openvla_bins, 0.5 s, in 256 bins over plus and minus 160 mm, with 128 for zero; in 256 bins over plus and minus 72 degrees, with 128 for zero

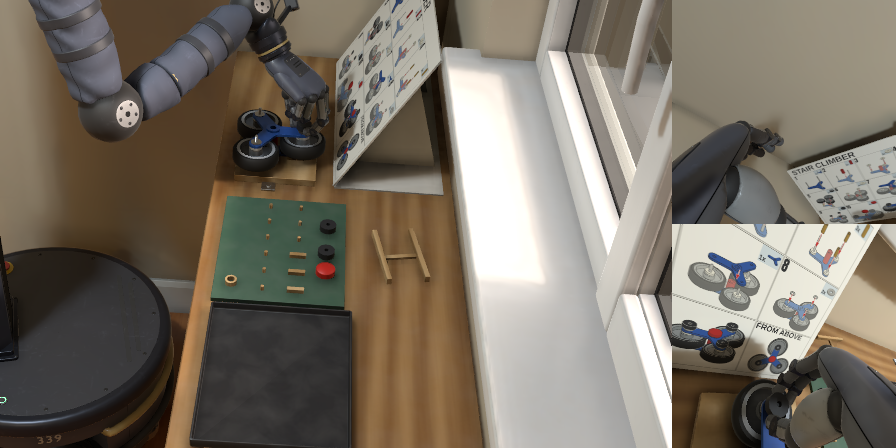R -56 -173 1766, -8 78 63, 87 36 -33, 17, tips 16 29 124, 23 63 126, 6 60 125, -10 43 56, -22 42 51. L 62 -644 1607, -8 77 63, -97 9 -24, 96, tips 15 12 123, 21 -106 124, 4 -106 125, -13 -107 122, -28 -104 102. Camera 1815, 8 -78 -63

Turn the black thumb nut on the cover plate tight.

128 128 128 128 128 128 60 124 112 132 130 138 131 128 135 130 128 128 128 128 128 128 128 128 128 128 128 128 255 128 128 128 128 128 128 128 128 128 128 128 128 128 128 128
